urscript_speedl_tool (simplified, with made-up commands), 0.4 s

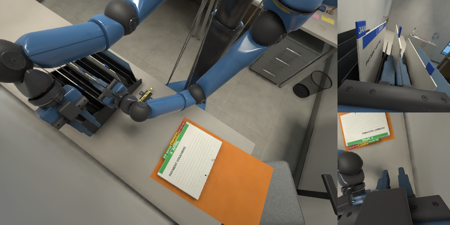R -177 442 123, 42 86 -29, -55 -1 -83, 22. L -232 529 334, -82 6 57, 55 -17 82, 6. Base. Camera 760, 10 92 37, 99 -11 0

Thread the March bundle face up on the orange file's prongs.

right: speedl(in_tool([0.000, 0.000, 0.000, 0.00, 0.00, 0.00]), a=5)
right: rq_move(194)
left: speedl(in_tool([0.088, 0.009, -0.005, -0.01, 0.03, -0.01]), a=5)
left: rq_move(254)
set_base([0.000, 0.000, 0.000])
